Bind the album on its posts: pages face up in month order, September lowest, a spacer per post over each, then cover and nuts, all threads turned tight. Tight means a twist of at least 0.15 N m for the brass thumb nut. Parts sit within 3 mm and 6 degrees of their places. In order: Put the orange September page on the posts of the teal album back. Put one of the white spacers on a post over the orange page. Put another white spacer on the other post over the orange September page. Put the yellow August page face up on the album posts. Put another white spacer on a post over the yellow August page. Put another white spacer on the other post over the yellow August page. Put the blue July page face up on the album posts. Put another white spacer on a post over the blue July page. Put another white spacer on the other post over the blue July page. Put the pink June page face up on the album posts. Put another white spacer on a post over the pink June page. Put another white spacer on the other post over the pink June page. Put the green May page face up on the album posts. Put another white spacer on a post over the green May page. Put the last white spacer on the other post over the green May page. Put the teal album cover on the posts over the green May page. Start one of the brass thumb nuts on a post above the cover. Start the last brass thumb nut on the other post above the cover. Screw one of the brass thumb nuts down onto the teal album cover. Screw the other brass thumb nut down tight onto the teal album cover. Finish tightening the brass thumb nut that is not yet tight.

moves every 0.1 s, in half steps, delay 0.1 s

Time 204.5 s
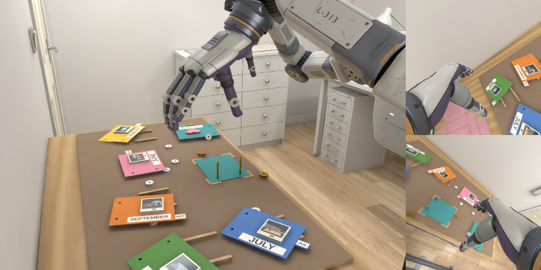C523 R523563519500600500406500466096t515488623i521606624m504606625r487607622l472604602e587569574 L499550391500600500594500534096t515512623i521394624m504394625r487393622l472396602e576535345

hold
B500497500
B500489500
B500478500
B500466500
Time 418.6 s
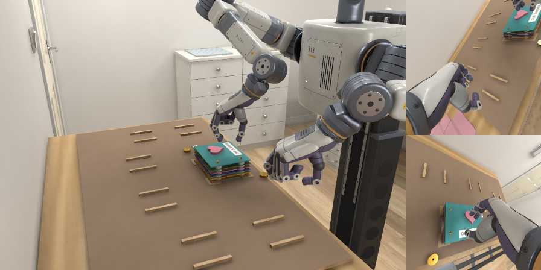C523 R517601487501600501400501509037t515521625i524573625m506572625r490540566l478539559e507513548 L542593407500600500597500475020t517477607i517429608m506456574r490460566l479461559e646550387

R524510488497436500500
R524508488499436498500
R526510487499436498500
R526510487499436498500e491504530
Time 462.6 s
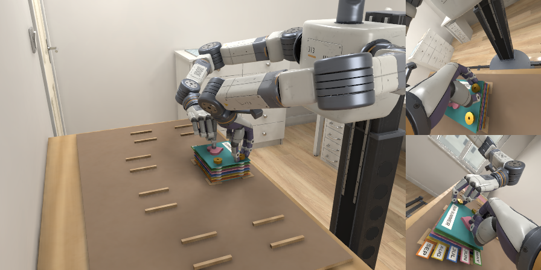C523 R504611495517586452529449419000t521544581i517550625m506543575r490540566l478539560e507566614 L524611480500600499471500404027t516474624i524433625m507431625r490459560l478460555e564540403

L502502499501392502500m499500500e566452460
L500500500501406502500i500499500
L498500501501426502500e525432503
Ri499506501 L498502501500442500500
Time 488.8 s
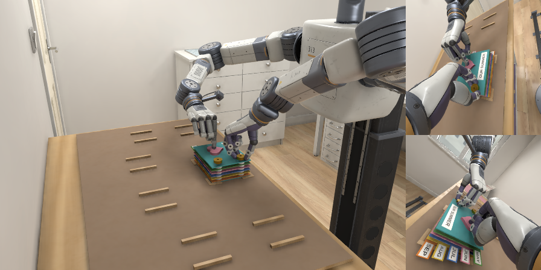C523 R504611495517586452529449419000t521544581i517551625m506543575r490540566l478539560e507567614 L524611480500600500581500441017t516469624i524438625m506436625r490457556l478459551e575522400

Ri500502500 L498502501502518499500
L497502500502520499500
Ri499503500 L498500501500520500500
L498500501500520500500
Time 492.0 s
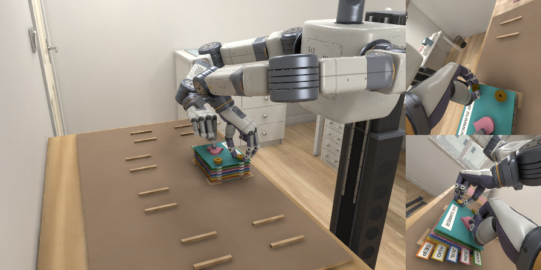C523 R504611495517586452529449419000t521544581i517551625m506543575r490540566l478539560e507567614 L524611480500600501426500567017t518468624i524437625m506437625r490457556l478459551e542543430

L501500502498562501500e493456526
Ri499502500 L501500502498532501500
L501500502499512498500
hold
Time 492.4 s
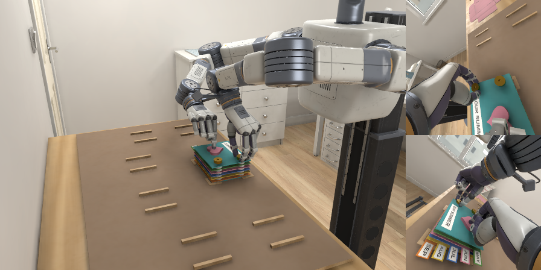C523 R504611495517586452529449419000t521544581i517550625m506543575r490540566l478539560e507567614 L523611480501600501441500581017t517468624i524437625m506436625r490457556l478459551e541538433

hold
Lt497492497i499505498m500504498
Lt499497499i500502499m500501499
Ri499503500 Lt500501500i500499500m500499500
Lt500503500i500497500m500497500
Ri499504501 Lt499504500i500496500m500496500
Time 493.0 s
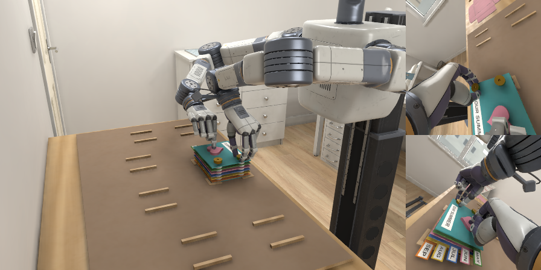C523 R504611495517586452529449419000t521544581i517550625m506543575r490540566l478539560e507567614 L524611480501600500441500581021t518470624i524435625m507435625r490457556l478459551e541538433

hold
Li500498500r500501501l500501501
Ri500502500 Lt499502500r500501502l501502503
Lr500502506l501502505
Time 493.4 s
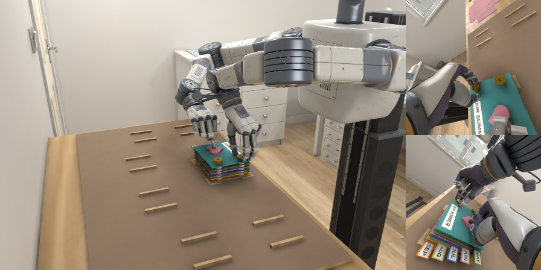C523 R504611495517586452529449419000t521544581i517551625m506543575r490540566l478539560e507567614 L524611480501600500441500581027t517473624i524432625m507431625r490458557l478460552e541538433

Lt498502501r500501504l500500504
L499500498501496502500l500500503
Ri499503500 L499500498500474500500r500502503
L500502500500448500500r500502503l500500502
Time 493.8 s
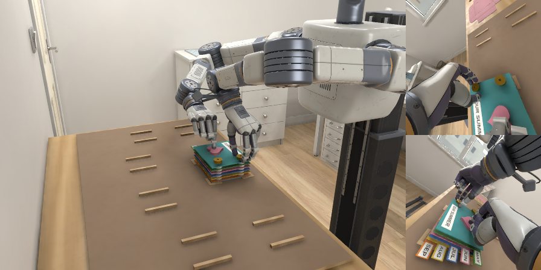C523 R504611495517586452529449419000t521544581i517550625m506543575r490540566l478539560e507567614 L524611480500600501439499579029t515475624i524432625m507431625r490459561l478460556e542538433

L499502498500420500500r500501503e508516478
L499502498500400500500l500500502e515510468
L500502497500390500500r500499501
L500500497502386499500r500499501e534514440
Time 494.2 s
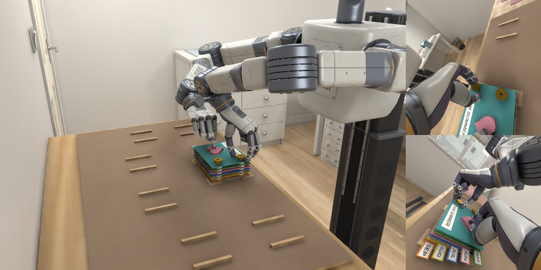C523 R504611495517586452529449419000t521544581i517550625m506543575r490540566l478539560e507567614 L524611480500600500402500519029t514475624i524432625m507431625r490461565l478460559e545541426

L500502497502388499500t501500500r500499501
L499502498502386499500e552502428
L499502498500386500500
L500502497500386500500e570494424
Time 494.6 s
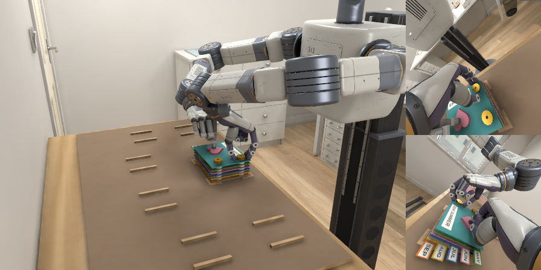C523 R504611495517586452529449419000t521544581i517550625m506543575r490540566l478539560e507567614 L524611480500600500414500450029t514475624i524432625m507431625r490460566l478460559e554542412

L502502499503386500500t502500500
L502502499503386500500e578478435
L502500499500388500500
L500500500500394500500e559444468
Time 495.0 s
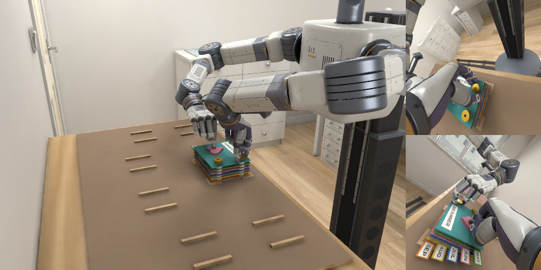C523 R504611495517586452529449419000t521544581i517550625m506543575r490540566l478539560e507567614 L524611480500600500479500402028t515475624i524432625m507431625r490460566l478460559e569538399

L498500501501414502500i499499500
L500500500501438502500t499500500
Ri499504501 L501500502500452500500e505432519
L500500503500454500500
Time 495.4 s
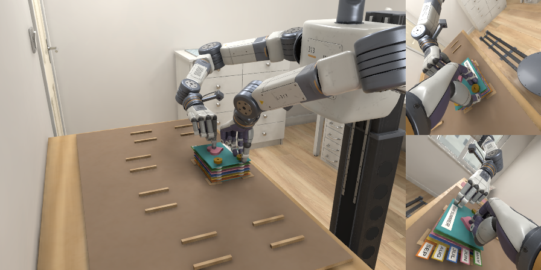C523 R504611495517586452529449419000t521544581i517550625m506543575r490540566l478539560e507567614 L524611480500600500539500408029t515475624i523431625m507431625r490460566l478460559e575525399

L498500501500454500500e478376579
Ri499502500 L502500499502464499500i501500500e482404571
L503500500502474499500
L500502500502478499500
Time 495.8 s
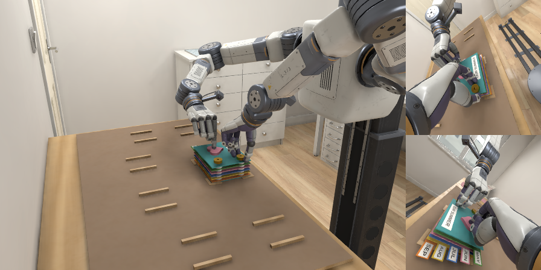C523 R504611496517586452529449419000t521544581i517552626m506543575r490540566l478539560e507567614 L525611480500600500561500421029t515475624i524431625m507431625r490460566l478460559e572508410

Ri500500499 L498502497500478500500
L496500498500478500500
L497500500498478501500
L498500501500480500500
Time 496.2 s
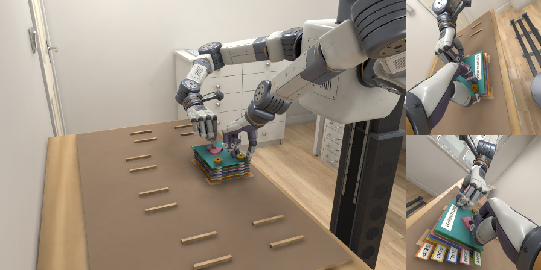C523 R504611495517586452529449419000t521544581i517549625m506543575r490540566l478539560e507567614 L524611480500600500573500432029t515475624i524431625m507431625r490460566l478460559e575518402

Ri499503500 L497500500500480500500
L499500498500480500500
L500500500500478500500
L500502500500470500500
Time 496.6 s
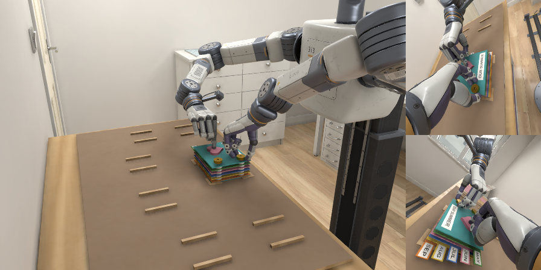C523 R504611495517586452529449419000t521544581i517550625m506543575r490540566l478539560e507567614 L524611480500600500581500442029t515475624i524431625m507431625r490460566l478460559e575524399

L498502501499442498500e475534504
Ri499503500 L498502501499410498500e448534524
L498500501498392501500
L498502504498388501500t501500500e408522571
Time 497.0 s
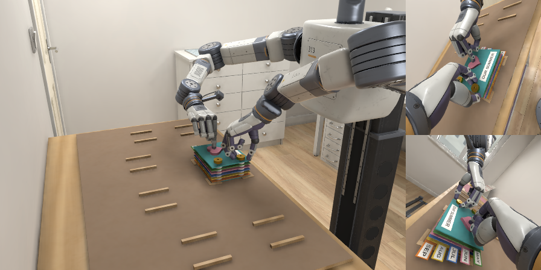C523 R504611495517586452529449419000t521544581i517550625m506543575r490540566l478539560e507566614 L524611480501600500599499487029t514475624i524431625m507431625r490460566l478460559e566531403

L500502503498386501500
Ri499503500 L500502503496386501500e411508600
Ri499503500 L500502503496392501500e427508591
Ri499503500 L498502501496398501500m500499500
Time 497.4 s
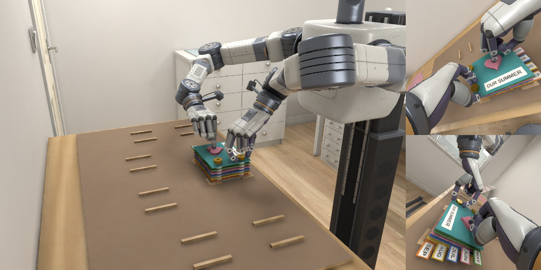C523 R504611495517586452529449419000t521544581i517550625m506543575r490540566l478539560e507567614 L524611480499600500577501564029t514476624i524432625m507431625r490460566l478460559e549534422

L500502500497420500500t501499500
L499502498500444500500e480502536
L497502500500470500500t505496500
Lt507495500
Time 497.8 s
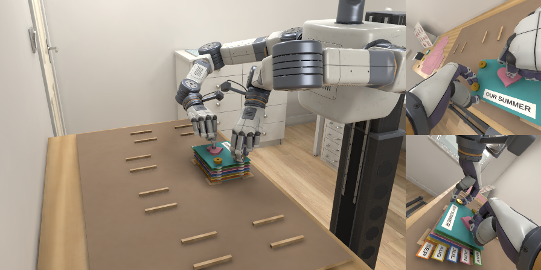C523 R504611495517586452529449419000t521544581i517550625m506543575r490540566l478539560e507567614 L524612480499600498535502594033t509479624i524431625m507431625r490460566l478460559e544537429

Ri499504500 Lt509495499
Lt510494499
Lt511494499
Lt512493499i499499500
hold
Lt513492499
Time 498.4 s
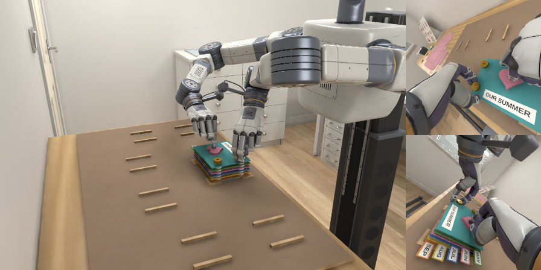C523 R504611495517586452529449419000t521544581i517550625m506543575r490540566l478539560e507567614 L525612480499600498535502594032t511478624i523431625m507431625r490460566l478460559e544537429

L493500501t507494499i500501500m500501500
L490500500t506490499i500503500m500503500r500500498l501500499
L487500500t505485497i500506499m499505498r500500497l501500497
Lt507475494i499510498m499509497
L490500500t509467489i498513496m499511495r500500497
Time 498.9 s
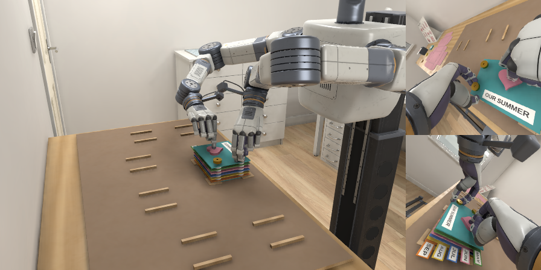C523 R504611495517586452529449419000t521544581i517551625m506543575r490540566l478539560e507567614 L524612480499600498535502594029t508477624i524432625m506434624r490460563l479460557e544537429

L492500499500506500500m500510496r500500497l500500498
L492498499501514502500l500499498
L493498501501524502500t511470490r500500497l501499498
L493500501500530500500l500499498
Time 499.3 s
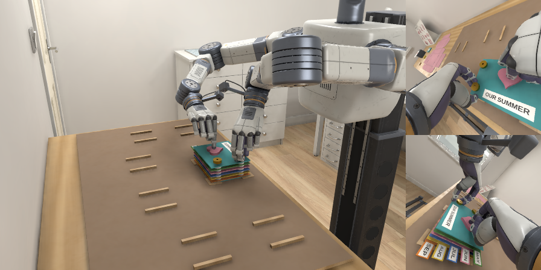C523 R504611495517586452529449419000t521544581i517550625m506543575r490540566l478539560e507567614 L524611480499600498543502590024t507473623i523433625m506436623r490460560l479460554e544536428

L491500502500532500500t510468489i499516496m500511496r500499497l500499498
L491498502498534501500
L491498502500534503500l500499498e513480487
L490500503501534502500r499499499
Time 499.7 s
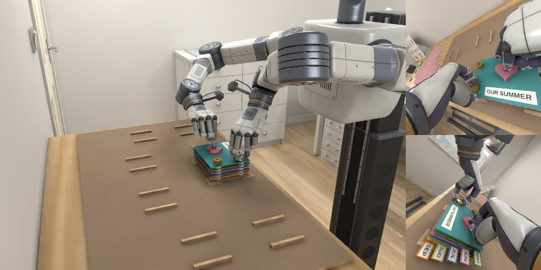C523 R504611495517586452529449419000t521544581i517550625m506543575r490540566l478539560e507567614 L524611480498600498562502578021t510472624i524434625m506439623r490459557l478458552e547533424

L490500503500534500500
L491500505500536500500
L491500505498536501500t504469488r500499499
Ri499505501 L491500505500536503500
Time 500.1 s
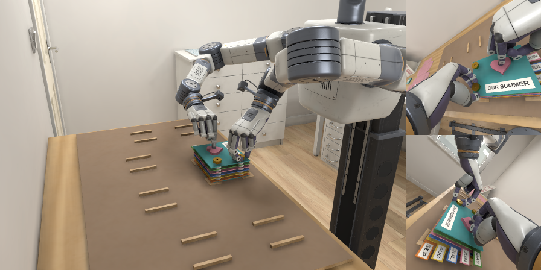C523 R504611495517586452529449419000t521544581i517549625m506543575r490540566l478539560e507567614 L524612480498600499579502561020t513472624i524435625m506439623r490458556l478458551e550532420

L491500505500536503500t501469488m500508497r500499499
L493498503500536500500e522484477
Ri499505501 L494498505500536500500t499469488e522482480
L495500504498536501500t497469488i498512496m501509496
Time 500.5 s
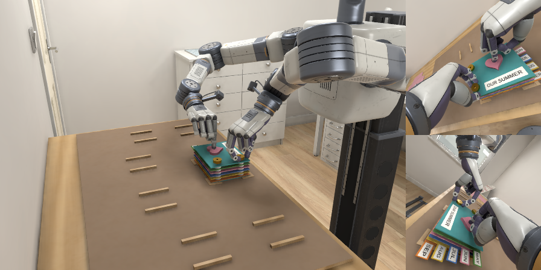C523 R504611495517586452529449419000t521544581i517550625m506543575r490540566l478539560e507567614 L524611480498600500591502541020t515472624i524437625m505438624r490457556l478458551e555529415

L494500502498536501500
Ri499505501 L496500501498534501500t495469487i499510496m501511495
L496500501500526500500t493469487
L496500501500520500500t491469487i499509497m500512495
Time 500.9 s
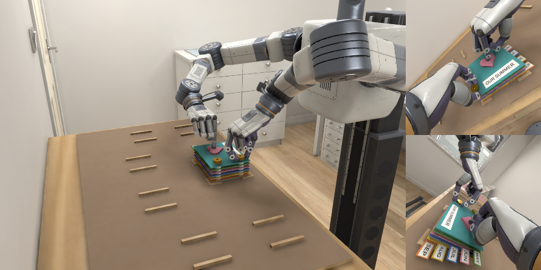C523 R504611495517586452529449419000t521544581i517550625m506543575r490540566l478539560e507567614 L524612480498600500598502520014t510468623i524440624m506437624r490457556l478458551e559529410

Li498509497m500515494
L497498500498506501500t502474490i498510497
Lt504475491
Lt505475491m499516493
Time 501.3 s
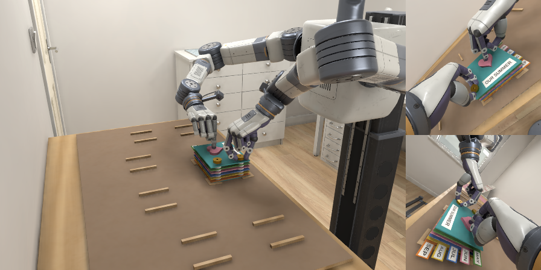C523 R504611495517586452529449419000t521544581i517550625m506543575r490540566l478539560e507567614 L524611480497600500599503517013t505467622i524441624m507437624r490457556l478458551e560529409

Lt504481494i498506498m499512495
Lt501493498i499502499m500504498
Lt500501500i500499500m500499500
Lt500503499i500497500m500497500
Lt500504499i500495500m500495500
hold
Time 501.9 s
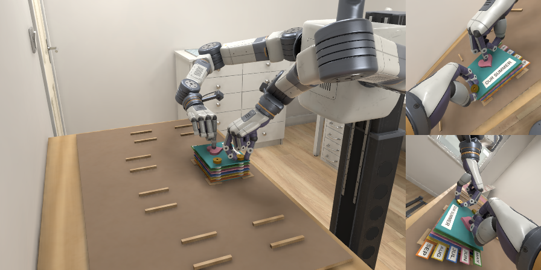C523 R504611495517586452529449419000t521544581i517550625m506543575r490540566l478539560e507567614 L523611480497600500599503516020t505471622i524437624m507434624r490457556l478458551e560528409

Li500498500m500498500
Lt504502501i500498500r500502503l500500502
Lt507502502i500497501r500502506l501502505
Lt507502502m500499501r500501505l500501503
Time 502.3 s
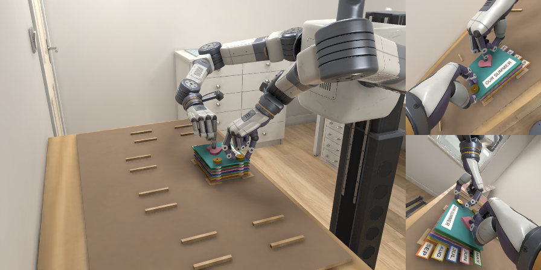C523 R504611495517586452529449419000t521544581i517550625m506543575r490540566l478539560e507567614 L523611480497600500599503516026t509474623i524434624m507432625r490459559l478459553e560528409

Lt505501502r500500503l501502505
Lt503501501i499499501r500500502l500501504
L499502498500504500500t502500500r500500502l501502503
L497500500500526497500i500499500r500500502l500500502e522490483
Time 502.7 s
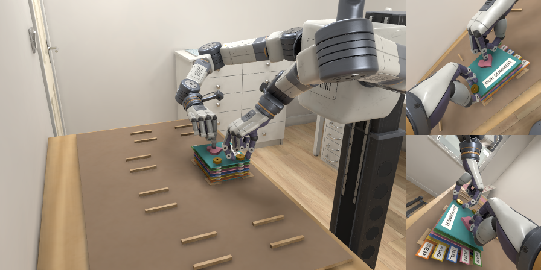C523 R504611495517586452529449419000t521544581i517550625m506543575r490540566l478539560e507567614 L523611480497600500599503515029t514475624i524432626m507431625r490459563l479461558e561528409

L499500498501554494500t501500500r500500502
L499500498500580497500t501500500r500500502l500500501e562482453
L500500497502592503500t501501500r500500502e566478458
L501502494507578515500
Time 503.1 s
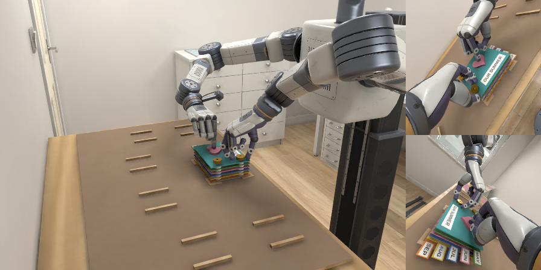C523 R504611495517586452529449419000t521544581i517550625m506543575r490540566l478539560e507567614 L523611480499600501594501465029t515475624i524431625m507431625r490459565l478461560e571524401

L502504493512556521500
L502506493510530515500
L501508494
L498508497500502500500t497501501
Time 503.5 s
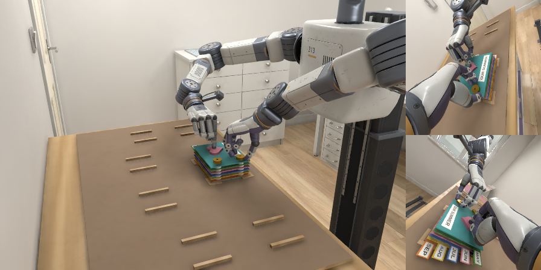C523 R504611495517586452529449419000t521544581i517550625m506543575r490540566l478539560e507567614 L524611480490599508580513442028t517474624i524431625m507431625r490459566l478461560e579527395

Lt497502501
Lt497503501
Lt499501500
Ri500503500
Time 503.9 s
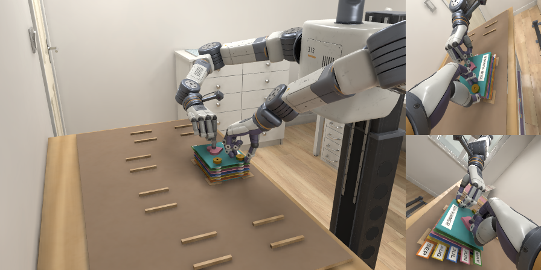C523 R504611495517586452529449419000t521544581i517551625m506543575r490540566l478539560e507567614 L523612479490599507580512441029t515475624i524431625m507431625r490459566l478461560e579527396

hold
hold
L500504497
L502506496t500495500i500506500m500506500
Lt501497500i500503500m500502500
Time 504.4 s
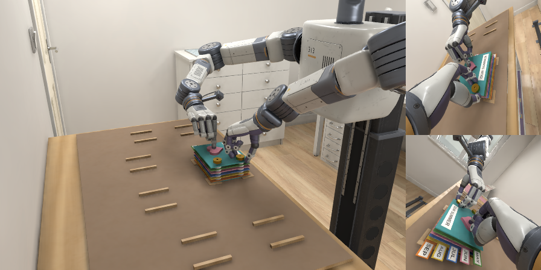C523 R504611495517586452529449419000t521544581i517550625m506543575r490540566l478539560e507567614 L524612479490599507580513441026t514474624i524434625m507433626r490459566l478461560e580528395

Ri499504500 Lt501493499m499504499r500500499l500500499
Lt501491498i499503499m499505498r500500498l501500498
Lt501490498i499504499r500500497
Lt502490498m500504499r500500497l501499498e505522491
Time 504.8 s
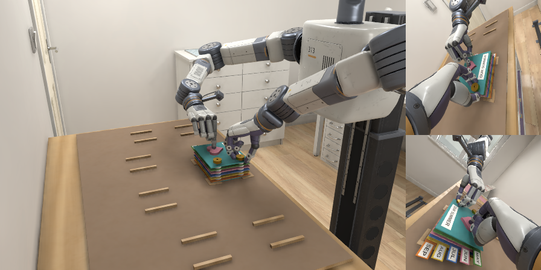C523 R504611495517586452529449419000t521544581i517550625m506543575r490540566l478539560e507567614 L524612479490599507580512442021t514472624i524435625m506436624r490459564l479461558e580528395

Lt502489498i499505499l500499498e514546479
Lt502488497i499505499m500504499r500499498e515560480
Lt502487496i499506498m500505498l500500498e518562478
Lt502488497i499507498m500506498e519564479
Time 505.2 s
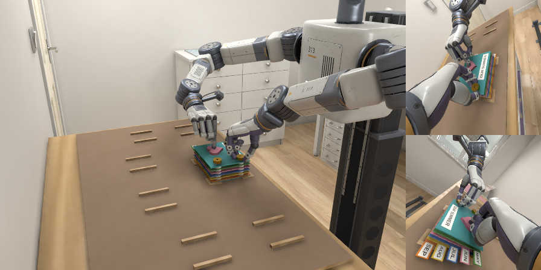C523 R504611495517586452529449419000t521544581i517550625m506543575r490540566l478539560e507567614 L524612479490599507580512441017t514468623i523435625m506437625r490459561l479460556e583538391

Lt502487497i499508498m500507498r500500499e517568486
Re500504500 Lt503486496r500500499e518564488
Lt503484495i499509497m500507497r500500498l500499499e520566489
Lt503483494i499510497m500509496e516562495
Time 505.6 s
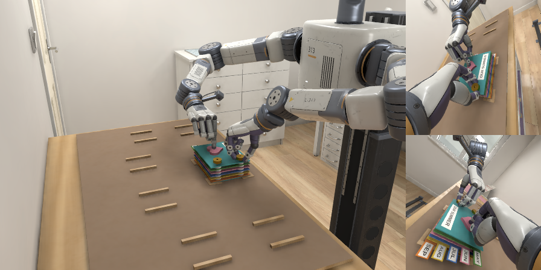C523 R504611495517586452529449419000t521544581i517550625m506543575r490540566l478539560e507567614 L524612479490599507580512441016t514468624i524436625m506438625r490459560l479460555e586550389

Lt503482494e517566496
Lt503480493i498511497l500500499e517564499
Le517564502
Lt503478493m499510496r500499499e517564505
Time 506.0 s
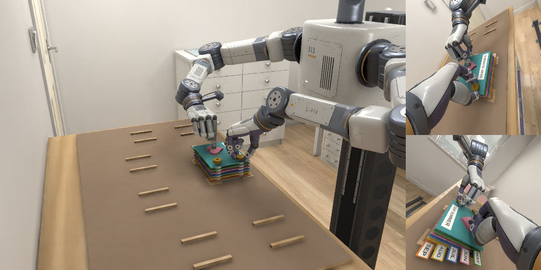C523 R504611495517586452529449419000t521544581i517550625m506543575r490540566l478539560e507567614 L524612479490599507580512441016t514468624i523436625m506438625r490459559l478459553e589563389

Lt503477492i498512496m499511496e516564508
Le516564510
L498504501501504502500t504476491i498514496m500512495r499500499l500499499
L499504498501510502500t504474490i498514495e510516503
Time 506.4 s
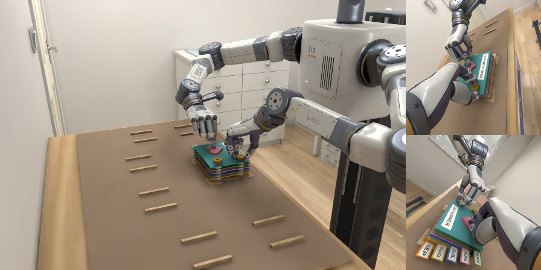C523 R504611495517586452529449419000t521544581i517550625m506543575r490540566l478539560e507567614 L524612479490599507579512441015t514468624i523436625m506438625r490458558l478459553e591573391

L497504500503520500500
L497504500503526500500t504472489i498515495m499513494r500499499l501500499
L499504498501528502500
Ri499505501 L498504501501530502500t502472488i498516494r500499498l500500499
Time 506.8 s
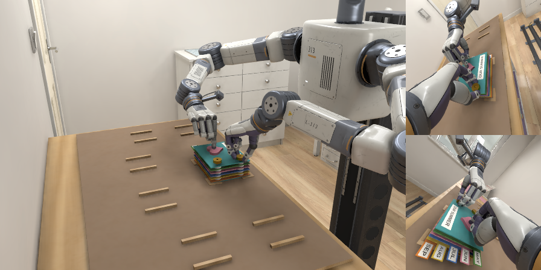C523 R504611495517586452529449419000t521544581i517550625m506543575r490540566l478539560e507567614 L524612479491599509567513427014t517467624i523435626m505439625r490457557l478459552e592572390

L498504501500532500500
L498504501500532500500
L500504503503532500500t499474488i498518493
L500504503503532500500
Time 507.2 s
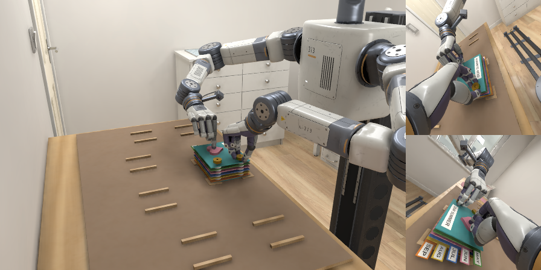C523 R504611495517586452529449419000t521544581i517550625m506543575r490540566l478539560e507567614 L523612479494599511549513414013t519466623i524435626m505440624r490457556l478458551e591571390

L500504503500532500500t496474489
L498504504500532500500
L500504503500532500500
L500504503500532500500t494475489m501510495
